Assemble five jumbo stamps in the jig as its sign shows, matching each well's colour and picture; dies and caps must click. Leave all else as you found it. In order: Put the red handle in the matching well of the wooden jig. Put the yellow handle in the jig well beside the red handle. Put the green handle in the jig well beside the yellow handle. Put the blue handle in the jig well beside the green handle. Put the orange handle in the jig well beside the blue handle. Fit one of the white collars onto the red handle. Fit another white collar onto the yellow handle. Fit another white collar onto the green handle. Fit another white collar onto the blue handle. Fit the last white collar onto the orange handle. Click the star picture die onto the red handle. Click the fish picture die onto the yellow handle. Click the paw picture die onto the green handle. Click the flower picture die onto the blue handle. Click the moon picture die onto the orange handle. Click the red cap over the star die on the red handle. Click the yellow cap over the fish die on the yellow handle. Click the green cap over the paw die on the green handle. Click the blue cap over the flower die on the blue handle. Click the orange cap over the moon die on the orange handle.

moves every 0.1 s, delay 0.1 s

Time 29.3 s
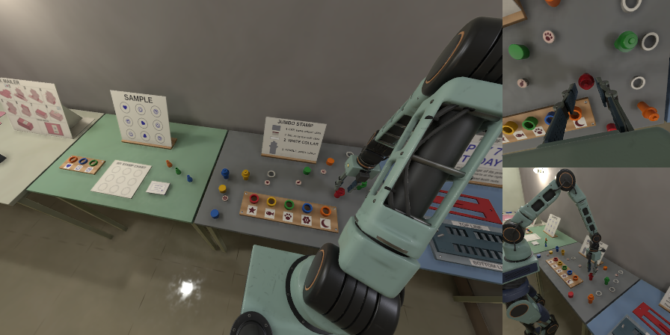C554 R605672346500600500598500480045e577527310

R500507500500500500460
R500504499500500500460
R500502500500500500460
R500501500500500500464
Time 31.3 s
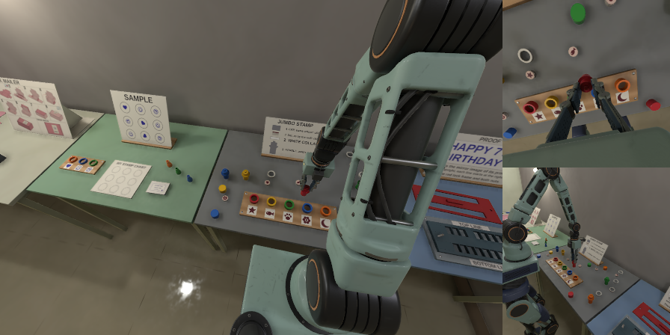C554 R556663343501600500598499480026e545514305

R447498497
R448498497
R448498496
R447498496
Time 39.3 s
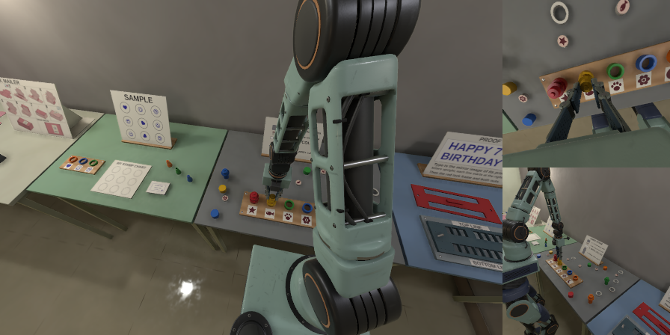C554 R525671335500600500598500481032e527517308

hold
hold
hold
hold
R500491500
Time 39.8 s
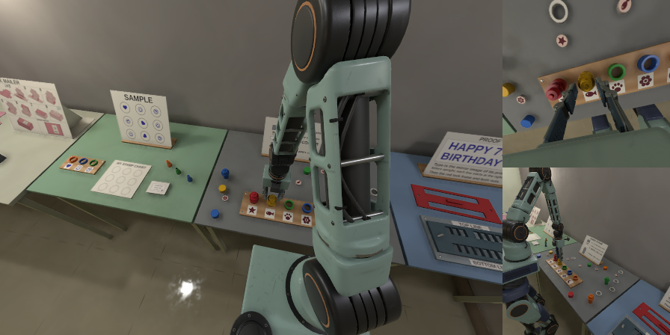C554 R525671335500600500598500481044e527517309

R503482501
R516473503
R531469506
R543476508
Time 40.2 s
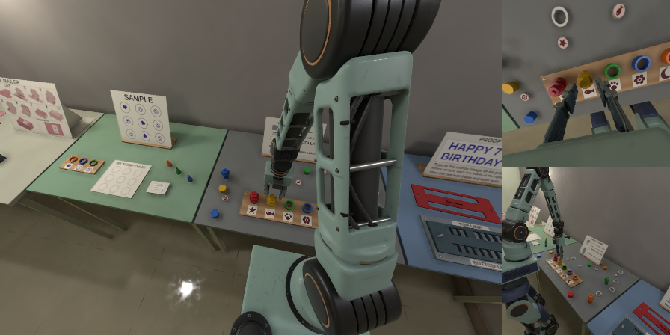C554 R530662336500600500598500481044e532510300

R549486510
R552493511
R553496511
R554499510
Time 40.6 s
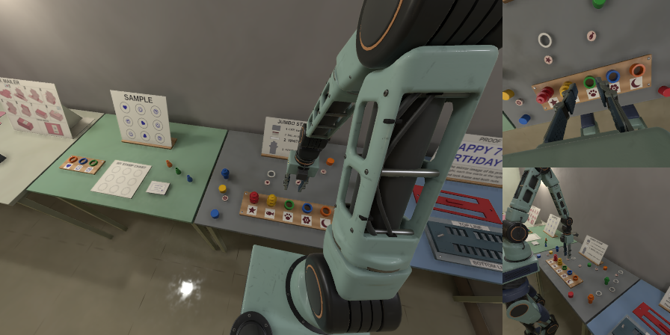C554 R552656341500600500598500480044e545510299

R553500511e523507508
R554501511e523509509
R553503511
R553504510
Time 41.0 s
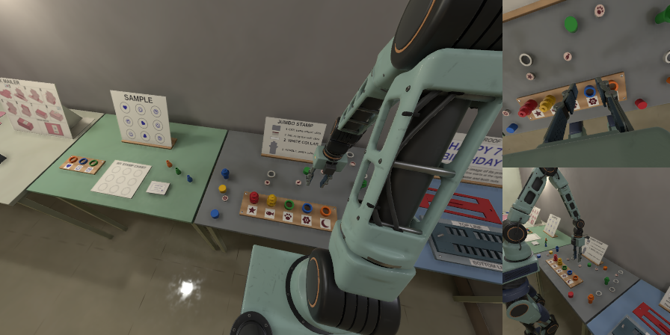C554 R575657345499600500598500481044e556513303

R553504510
R552504510
R552505511
R553507511
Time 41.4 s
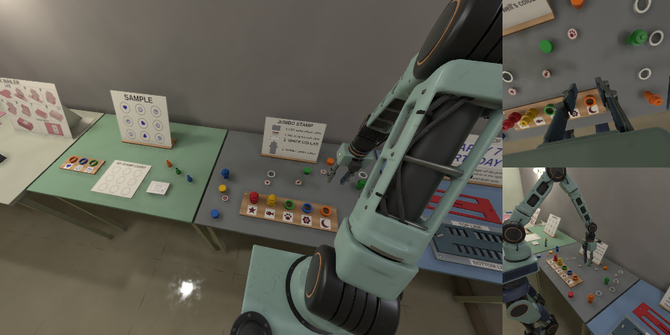C554 R598658349499600500598501481044e569520306

R553508511
R552508510
R551508510
R546510509
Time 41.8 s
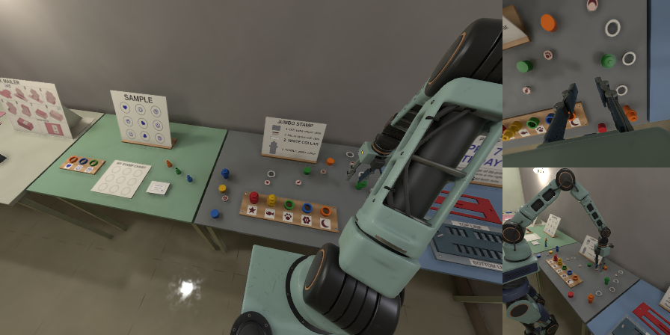C554 R621662354499600500598501481044e582530309

R537510507
R521510504
R506508502
hold
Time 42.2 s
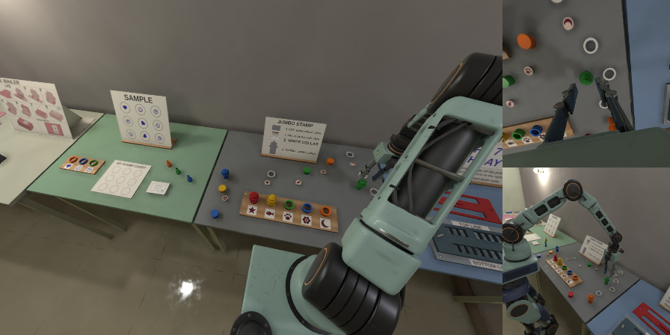C554 R634666356499600500598501481044e588537311

R499501500
hold
hold
hold
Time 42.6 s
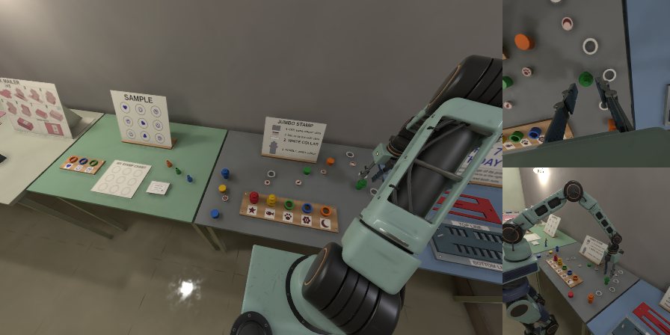C554 R634667356500600500598500481044e588537311

R499512500
R499522500
R499520500
R500509500500500500460
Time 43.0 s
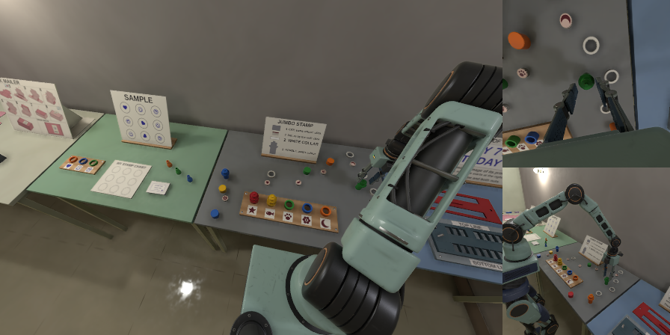C554 R634673356500600500598500481044e589541313

R500503500500500500460
R500502500500500500460
R500501500500500500468
hold
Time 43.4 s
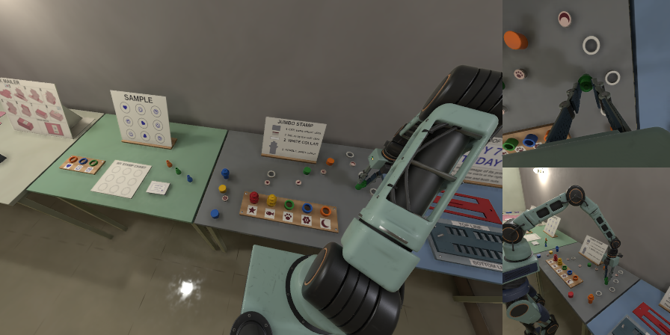C554 R634674356500600500598500481026e590542313

hold
hold
hold
hold
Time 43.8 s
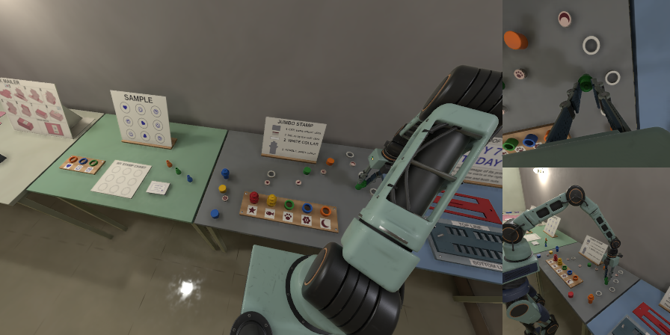C554 R634674356500600500598500481025e590542313

R500501499
hold
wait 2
R500494500
R496487499
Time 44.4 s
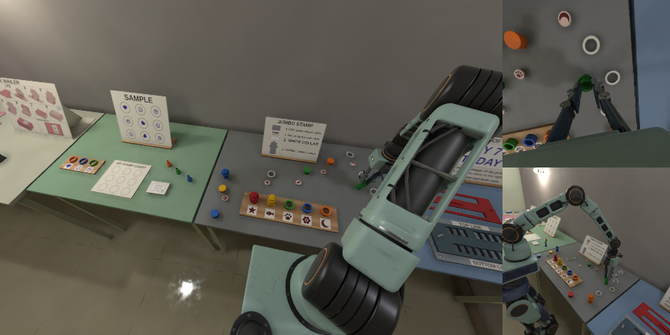C554 R634674356500600500598500481025e589541313

R479482495
R461481489
R451484486
R448489486
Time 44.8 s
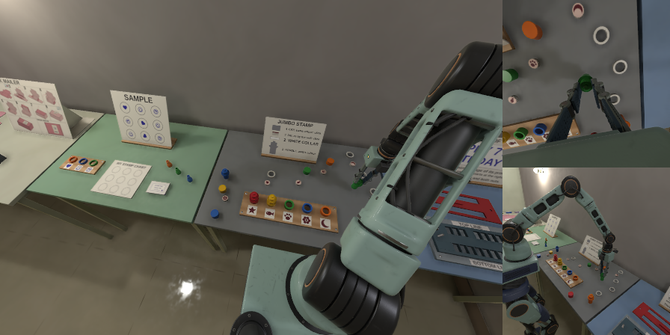C554 R620666352501600500598500480025e580529310

R447494486
R447495485
R447495485
R447495485
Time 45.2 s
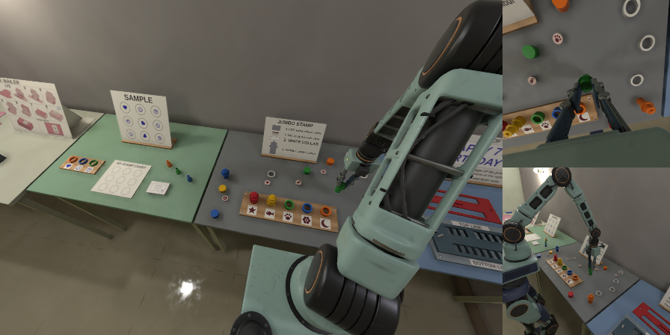C554 R596663346500600500598500481025e568520307

R446496485
R447497485
R447498485
R446498485
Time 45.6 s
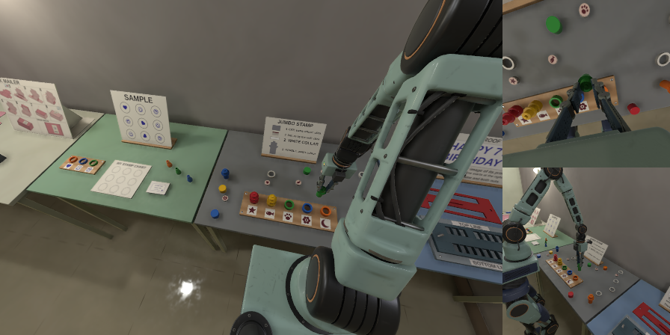C554 R573662339501600500598499481025e555514303

R446498485
R448499486
R453502487
R462504489
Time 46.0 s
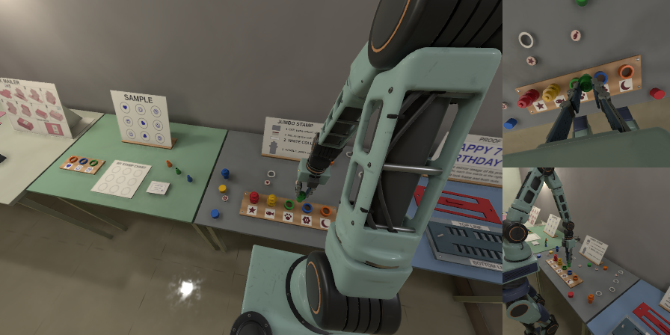C554 R550662333501600500598499480025e542510301

R478505494
R492506498
hold
hold
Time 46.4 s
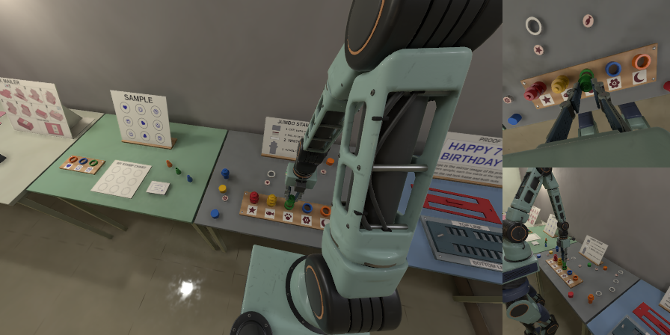C554 R545664332500600500598500480025e539511302

R501500500
hold
hold
hold
R501504500500500500505
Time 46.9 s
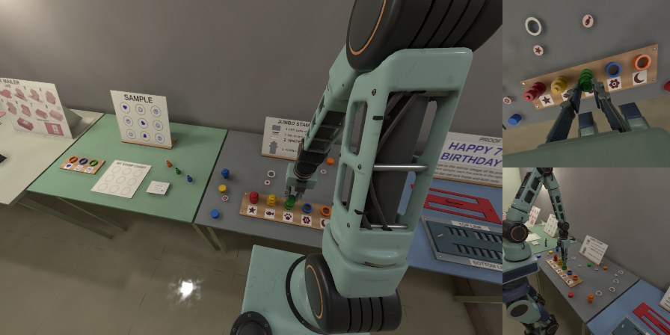C554 R545664332500600500598500480025e539511302

R501508499
R501510499
R500510500
R500512500
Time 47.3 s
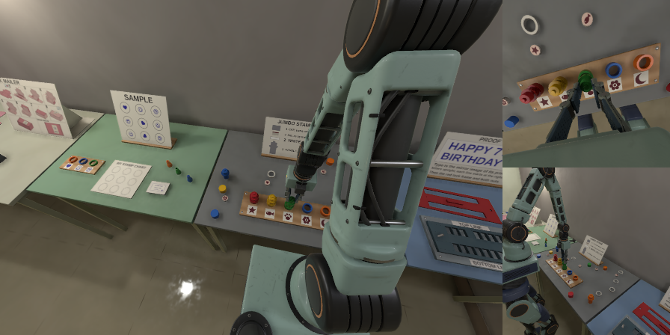C554 R545668331500600500598500480026e541514306

R500513500500500500518
R500508500
hold
hold
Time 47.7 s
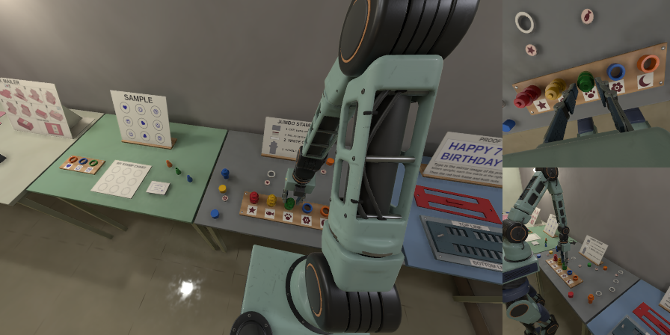C554 R545671331500600500598500480044e541517309

hold
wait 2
R500491500
R497482502
R484476508
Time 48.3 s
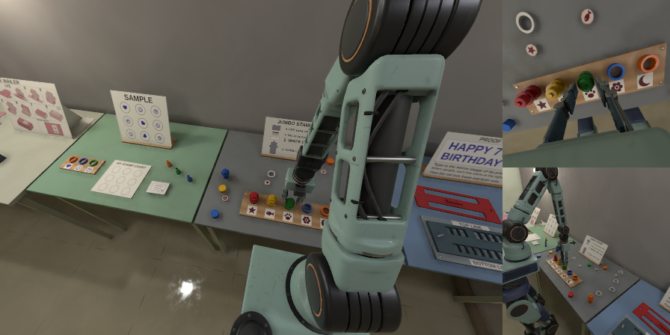C554 R545669331500600500598500481044e540514305

R471476516
R460482522
R456490525
R455496525
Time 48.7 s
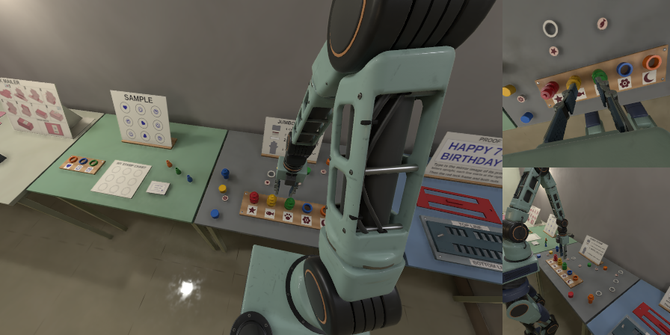C554 R532660339500600500598500481044e529511301

R454499526e469510505
R454500525e470512506
R454501525e475513507
R455502525
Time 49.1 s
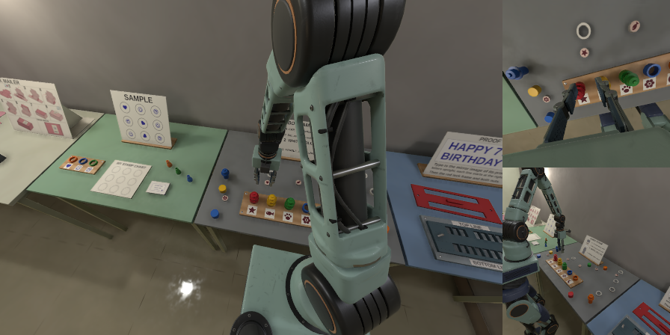C554 R512659350500600499598499480044e516516304

R455503525
R454504525
R455505525
R455505526
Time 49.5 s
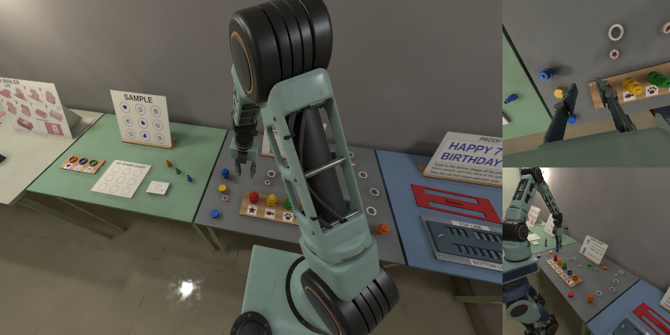C554 R492661362501600499598499480044e505525308

R457506525
R461508522
R468509517
R482509510
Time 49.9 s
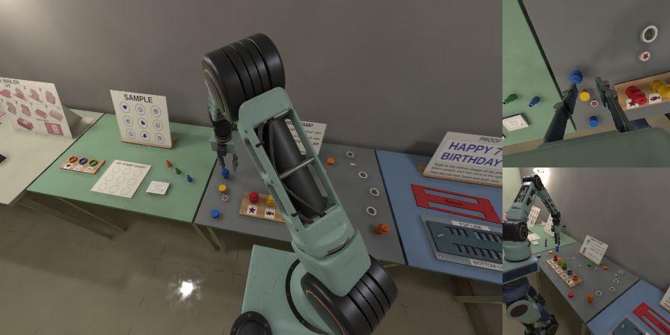C554 R474664372501600499598499480044e497535312

R495508503
hold
R501501499
hold
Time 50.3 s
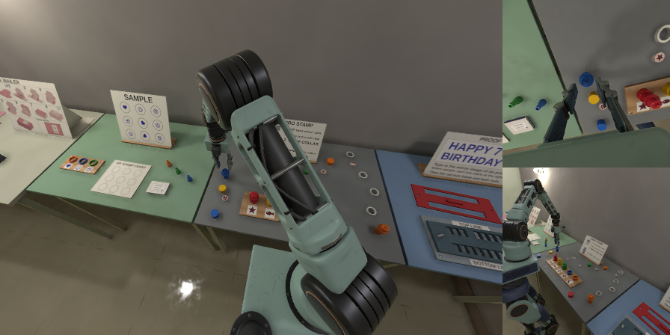C554 R471666374500600500598500480044e496537313

hold
hold
R499512500
R499523499
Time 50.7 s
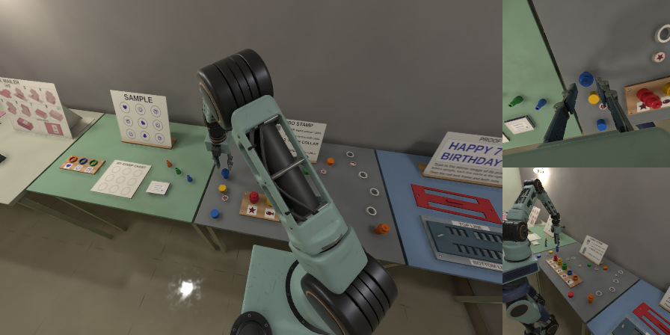C554 R471668374500600500598500481044e496538314

R499520499
R500509500500501500460
R500503500501501500460
R500503500501500500460
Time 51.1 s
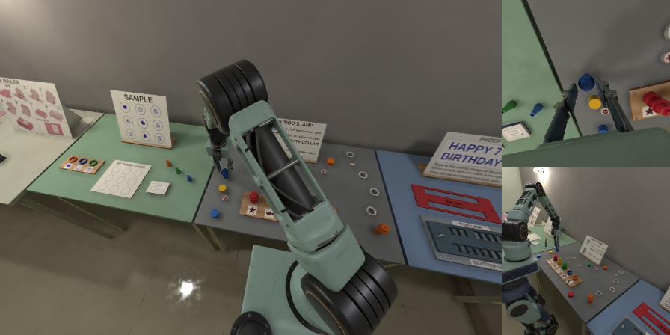C554 R471674373500600500598500480035e494542316

R500501500500499500465
hold
hold
hold
